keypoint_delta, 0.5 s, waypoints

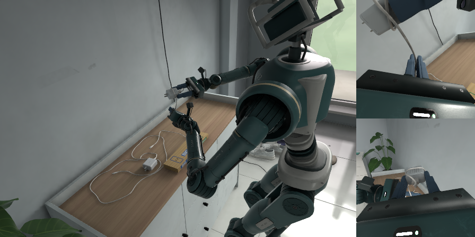R -44 501 1112, -90 1 -44, -42 -34 84, 44. L -78 596 1116, -43 -1 90, 70 62 35, 7. Base. Camera 809, -4 50 86, 100 8 0

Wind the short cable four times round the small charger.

R500500501496494508503506493 L500500501516513507483485491 B500500500
